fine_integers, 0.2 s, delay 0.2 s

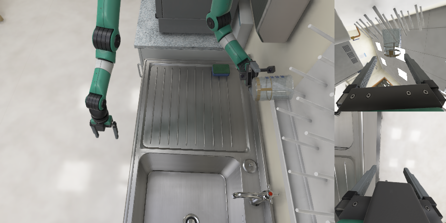R 425 -292 993, 18 -4 -98, 0 -100 4, 80. L 355 291 1345, 78 -11 61, -62 -10 78, 80. Base. Camera 821 32 2000, -47 -4 -88, -5 100 -2
42549,-29230,99297,30894,1,2742,8000,35455,29136,134455,8253,5849,14966,8000,0,0,0

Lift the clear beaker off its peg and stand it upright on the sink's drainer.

42533,-29231,99300,30892,1,2735,8000,36954,28980,136372,8275,5368,15180,8000,-24,0,0
